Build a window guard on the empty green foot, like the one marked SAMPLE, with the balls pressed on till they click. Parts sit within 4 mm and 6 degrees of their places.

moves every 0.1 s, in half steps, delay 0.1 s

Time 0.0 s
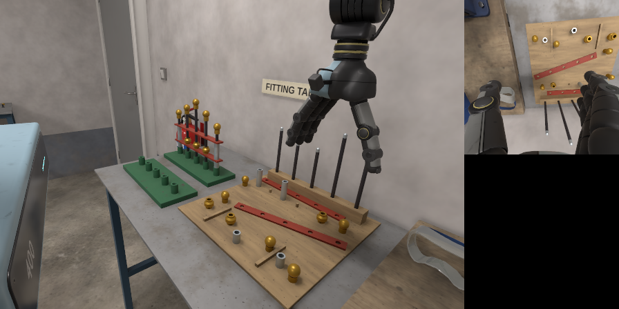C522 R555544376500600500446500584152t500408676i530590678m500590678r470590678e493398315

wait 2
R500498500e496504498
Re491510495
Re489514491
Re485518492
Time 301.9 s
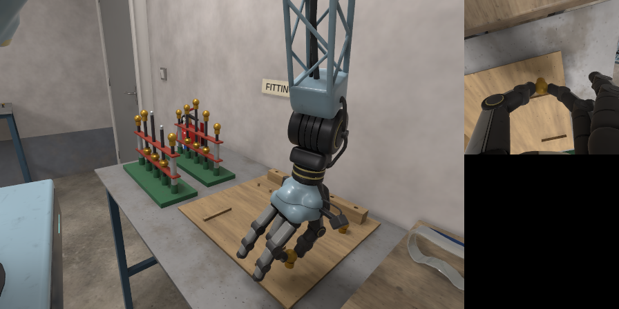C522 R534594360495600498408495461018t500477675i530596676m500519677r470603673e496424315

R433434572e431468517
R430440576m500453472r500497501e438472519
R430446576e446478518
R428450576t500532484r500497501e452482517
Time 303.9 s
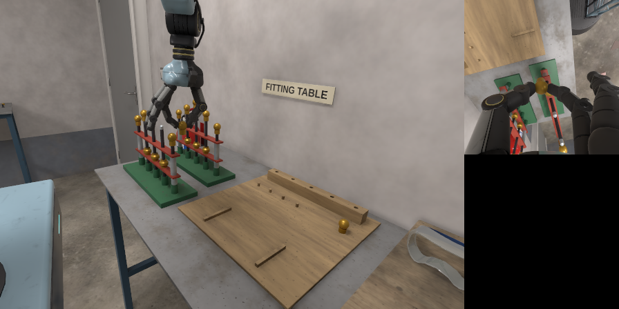C522 R462546438495600497408495461018t500477675i530595676m500519677r470595676e460419340

R426472580
R426482580
R437498567
R459516545
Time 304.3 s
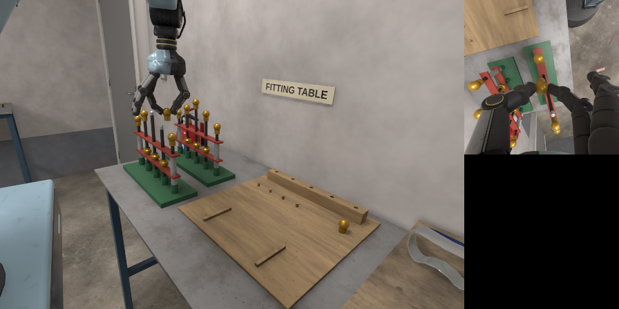C522 R447541454495600497408495461018t500477675i530595676m500519677r470595676e456424351

R480522520
R495512507
hold
hold
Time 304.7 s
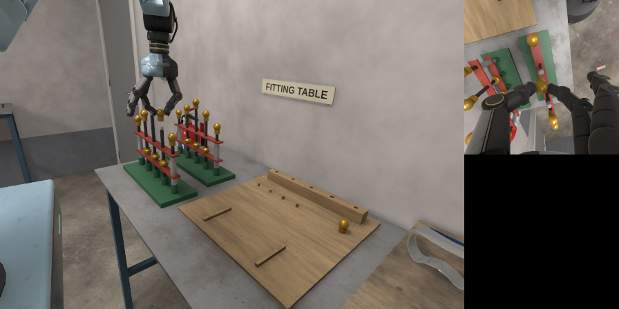C522 R441544461495600497408495461018t500478675i530595676m500519677r470595676e455428357

hold
hold
hold
R505502487
R508506477
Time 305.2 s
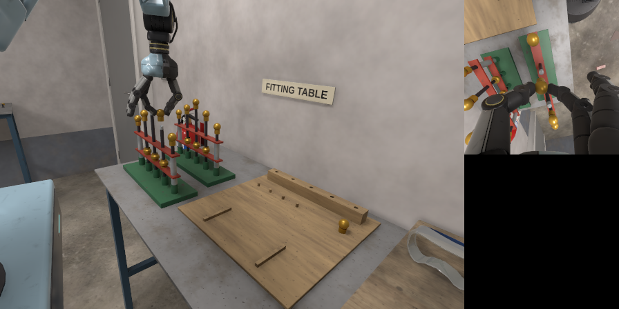C522 R441544460495600498408495461018t500478675i530595676m500519677r470595676e455428356

R510508477
R506510485
R503514494
R500514498
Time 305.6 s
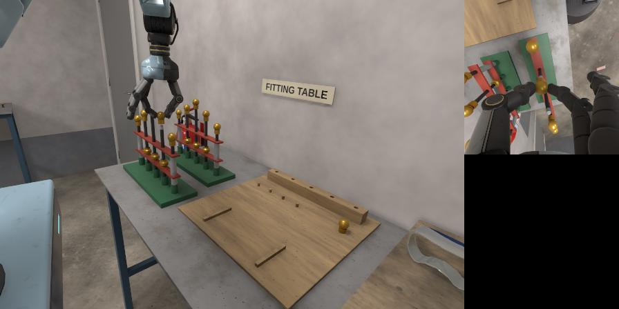C522 R442546457495600498408495461018t500478675i530595676m500519677r470595676e456427355

R500514498
R500518498
R502522498
R500524500
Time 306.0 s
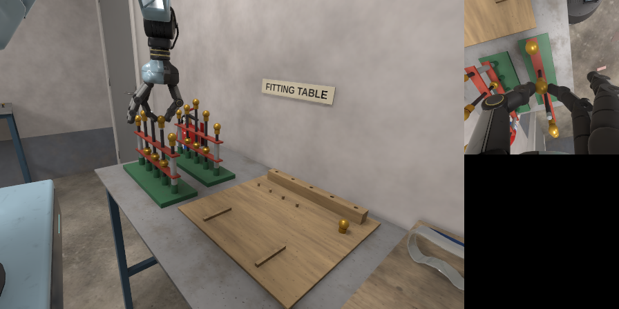C522 R442549457495600498408495461018t500477675i530595676m500519677r470595676e456427355

R500524500
R500532500
R502534500
hold
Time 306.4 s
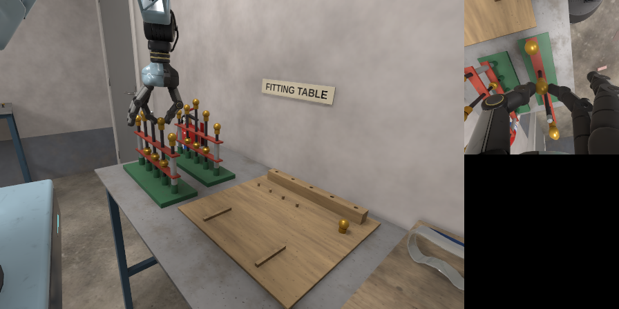C522 R442550457495600498408495461018t500478674i530595676m500520677r470595676e456428356

hold
R500514498
R500496498
R500482500
R502470500e491490491
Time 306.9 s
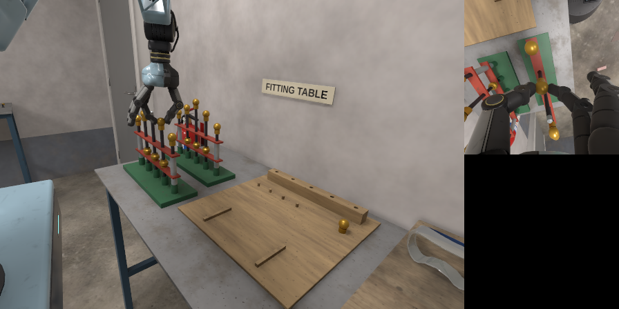C522 R442550457495600497408495461018t500478674i530595676m500520677r470595676e456428356

R500472498
R500486498
hold
hold
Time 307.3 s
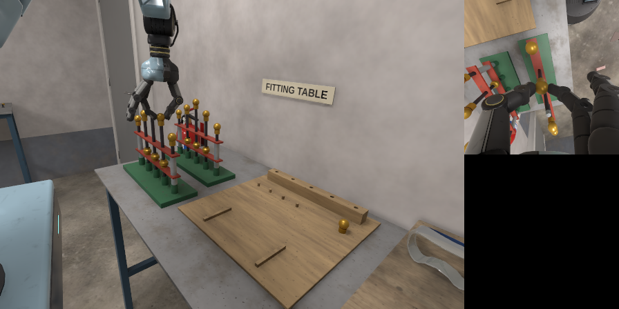C522 R442546456495600498408495461018t500478674i530595676m500520677r470595676e455426355

hold
R500504500
R500514500
R500518498
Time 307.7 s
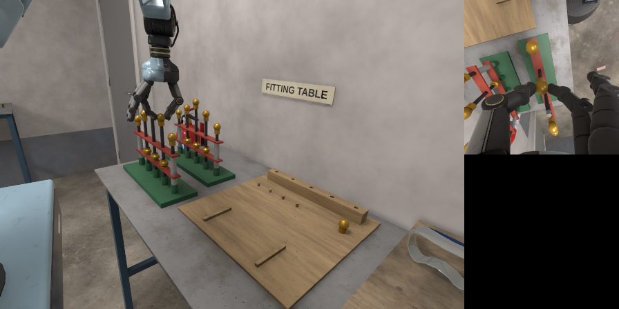C522 R442547457495600498408495461018t500478674i530595676m500520677r470595676e455427355

R500516498
R500508498
hold
R500500500
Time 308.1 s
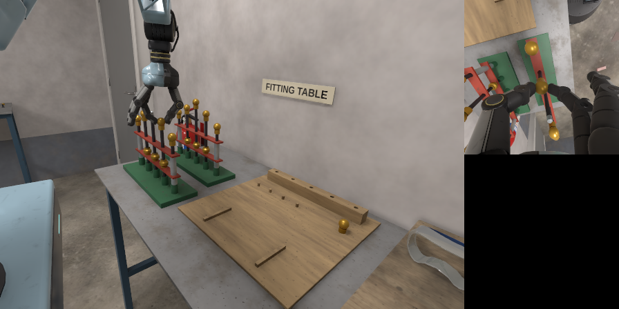C522 R442550456495600498408495461018t500478674i530595676m500520677r470595676e456428356

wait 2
Rt500516494m500474489
Rt500501500m500499500
Rt500499500m500500501
Rm500500499
Rt500500499m500500499
Rt500499499
Rt500495500i500502499m500504500r500502499
